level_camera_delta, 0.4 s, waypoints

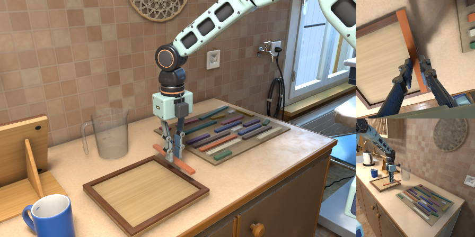R -18 434 771, 0 100 0, 81 0 58, 17. Base. Camera 513, -1 39 92, 100 1 0

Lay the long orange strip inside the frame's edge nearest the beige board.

R497509479500490500495 B500500500
